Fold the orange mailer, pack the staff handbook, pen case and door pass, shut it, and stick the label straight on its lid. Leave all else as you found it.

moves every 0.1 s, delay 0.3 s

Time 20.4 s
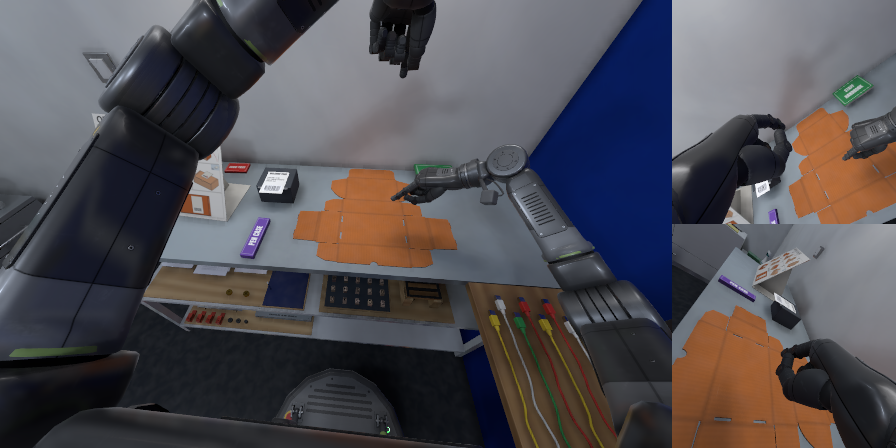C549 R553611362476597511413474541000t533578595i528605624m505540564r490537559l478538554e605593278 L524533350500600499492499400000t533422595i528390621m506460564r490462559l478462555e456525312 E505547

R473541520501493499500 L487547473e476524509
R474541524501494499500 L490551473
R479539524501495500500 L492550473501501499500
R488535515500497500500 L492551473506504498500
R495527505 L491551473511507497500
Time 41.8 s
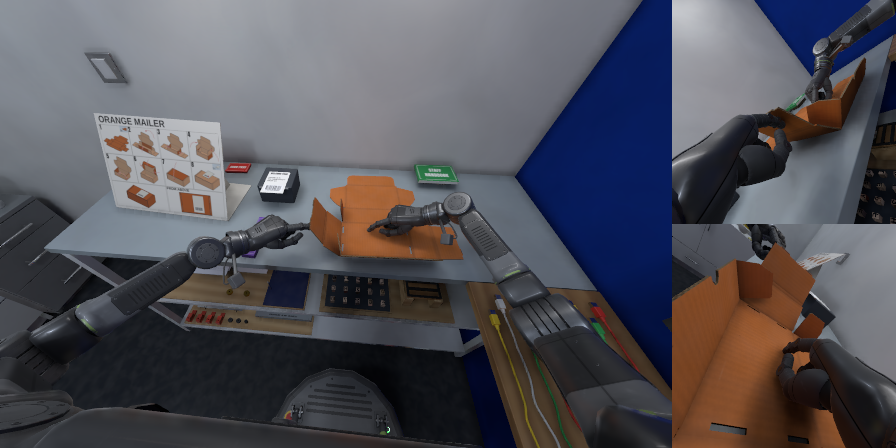C549 R540644362470595510410469529000t533578595i529610621m505540564r490537559l478538554e593606279 L473628344548581534434559454000t533422595i530387620m506460564r490462559l478462555e381601264 E505547

L529500500i500499500
L516499500
L492496501499500501500
L470493502498500503500i500502501
L457491502496500505500i500503501
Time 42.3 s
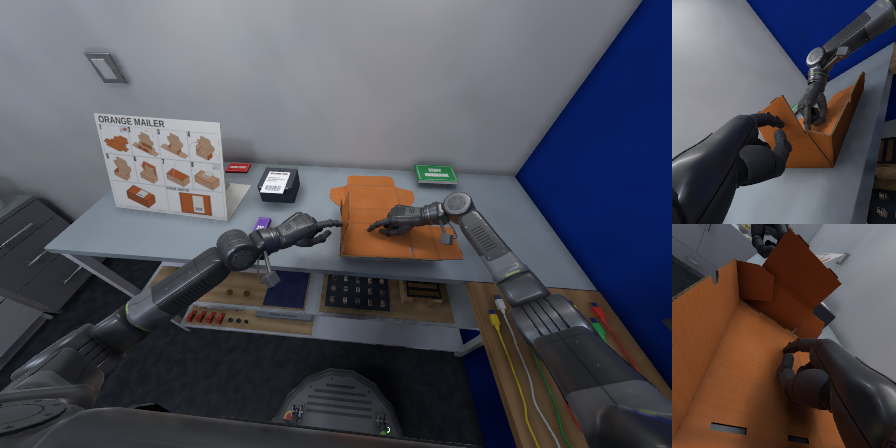C549 R540644362470595510410468529000t533578595i529610621m505540564r490537559l478538554e593606279 L491626343548581534434559454000t533422595i529386619m506460564r490462559l478462555e393612267 E505547

L454489502495500508500i500504502
L453486502493500510500i500503501
L457480502491500512500i500501501
L466472502491500513500
L478471502492500512500
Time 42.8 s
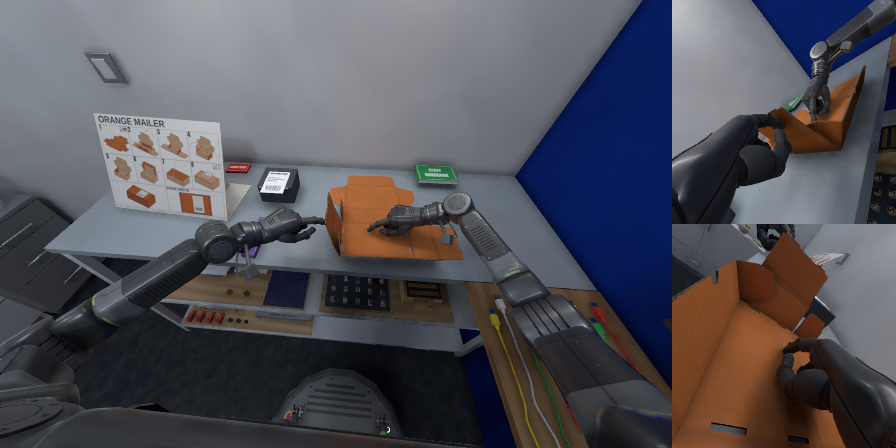C549 R540644362470595510409469529000t533578595i529610621m505540564r490537559l478538554e593606279 L473622343541587529429550450000t533422595i529390621m506460564r490462559l478462555e378595266 E505547

Ri499476506 L491483501495500507500
L498494501
hold
L501500501
hold
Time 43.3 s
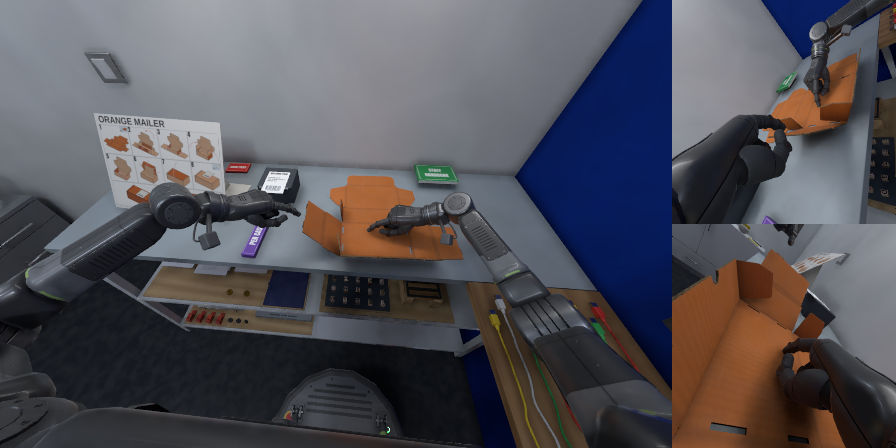C549 R540644362470595510410469529000t533578595i529611621m505540564r490537559l478538554e593606279 L459611343525595518422531445000t533422595i529390622m506460564r490462559l478462555e374585269 E505547

R504515495 L503500501
R507515494 L506500501500501500500 B501502502
R511515493498500494500 L509500500 B502504504
R514515491 L511500500500501500500 B502506506
R517515490498501493500 L513500499500502500500 B503507508
R520515488498501493500i499475505 L517500499500502500500 B504508510
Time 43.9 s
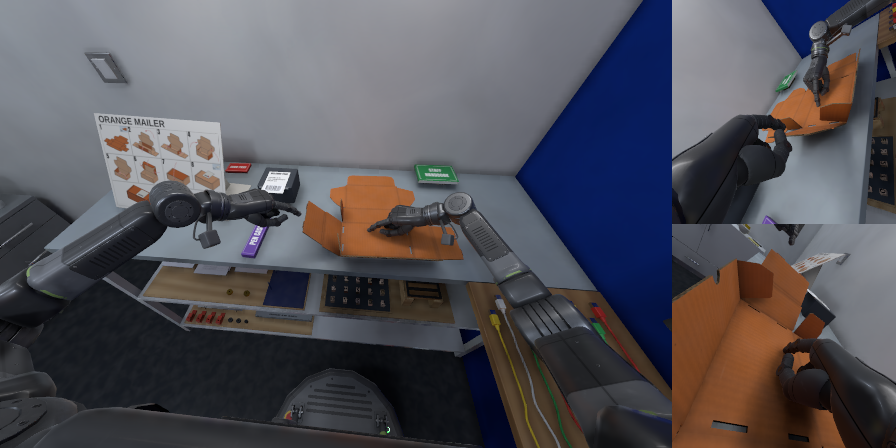C549 R541644362470595510410469529000t533578595i529611621m505540564r490537559l478538554e593606278 L461611343526595518422531446000t533422595i529390622m506460564r490462559l478462555e374586270 E505547

R523515487498501494500 L520500498499502500500 B504510511
R526515486497502494500 L522500499499502500500 B504511512
R528515484497502494500i499474505 L523500497500503500500 B505512513
R530515482497502494500 L526500496500503500500 B506513515
R532515481498502494500i499473506e520496480 L528499496500503500500 B506514516
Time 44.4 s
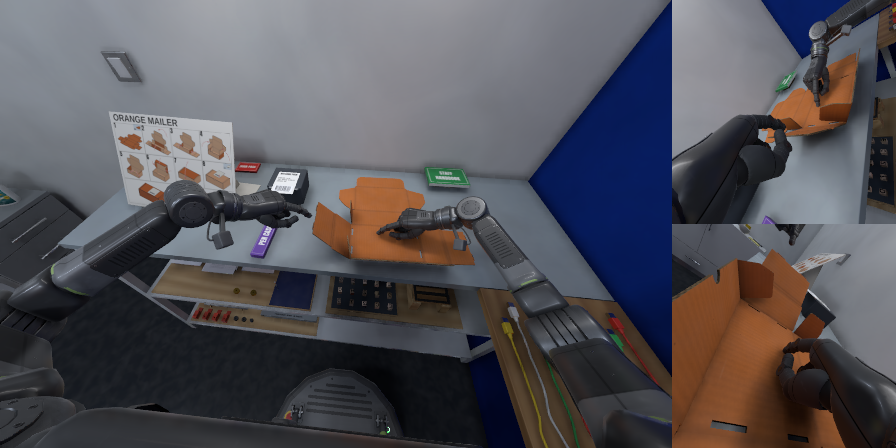C549 R550644358470595511411468532000t533578595i529611621m505540564r490537559l478538554e599607273 L469611342526595517420531448000t533422595i529390622m506460564r490462559l478462555e378590274 E505547

R532514481498503494500 L528500496500503500500 B506515516
R533514479497503494500i499473506 L530500495500504500500 B506515516
R534514478497503494500i499472506 L530500494500504500500 B506515517
R534514478497502494500 L530499494500504500500 B506516517
R533514478497502494500i498471506 L530499494500503500500 B506516517
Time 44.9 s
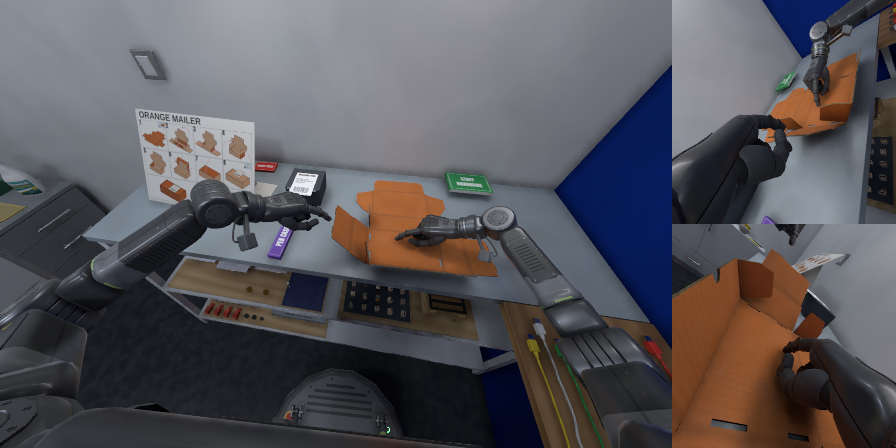C549 R564645351471595513413468537000t533578595i530612620m505540564r490537559l478538554e608606263 L482612340527595515417531453000t533422595i529390622m506460564r490462559l478462555e387596282 E505547

R532514477497502494500i498470506 L529500494500503500500 B506515517
R531514477497502494500 L528500493500503500500 B506514517
R529514478497502494500 L527499493500503500500 B506514515
R528514479497502494500i498469506 L525499493500503500500 B506513514
R526514480496502494500 L523500494500503500500 B505512513
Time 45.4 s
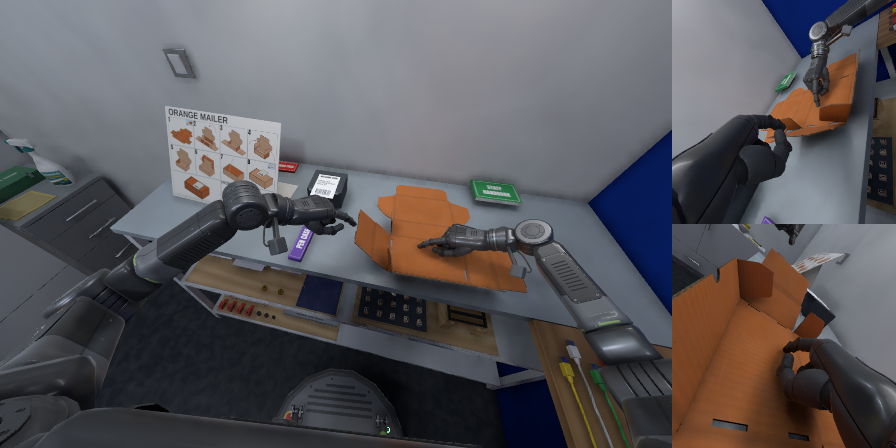C549 R581645341472595515415468543000t533578595i529612620m505540564r490537559l478538554e617603250 L499612336528595513414531459000t533422595i529390622m506460564r490462559l478462555e399600289 E505547

R523514481496501494500i497468506 L521500495500503500500 B504511512
R521514482497501494500 L519500495 B504510511
R518514484497501494500 L516500495500502500500 B504508509
R515514486i498467506 L513500496 B503507508
R513514489496500494500 L511500498500501500500 B502505506
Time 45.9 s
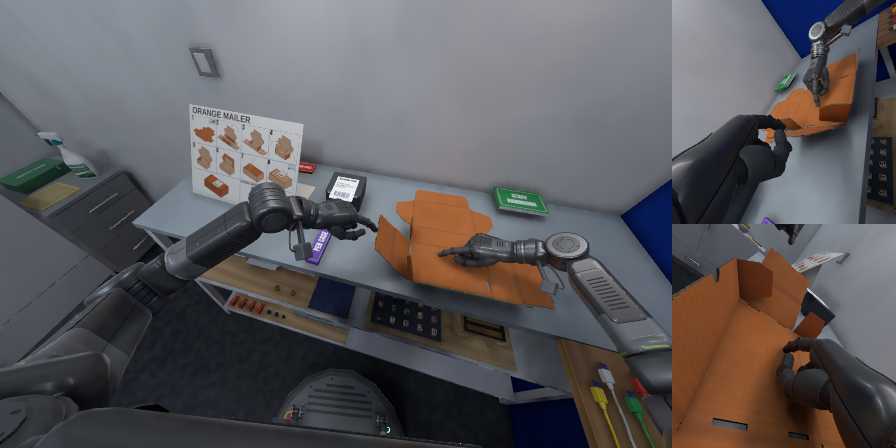C549 R592645334473595516417469547000t533578595i529612620m505540564r490537559l478538554e621600242 L509611333528595512412531463000t533422595i529390622m506460564r490462559l478462555e407602293 E505547

R510514490 L507500498 B501504504
L505500499
R504514494
hold
hold
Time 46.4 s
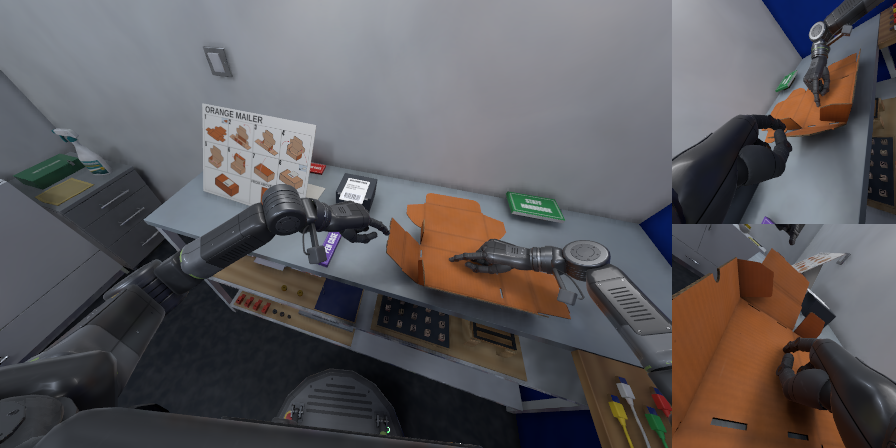C549 R597645330473595516418469548000t533578595i529612620m505540564r490537559l478538554e623599238 L514612331529595512412531464000t533422595i529390622m506460564r490462559l478462555e411603295 E505547

hold
hold
R501500500500500500500i497467506 E493500
E470501
E437503
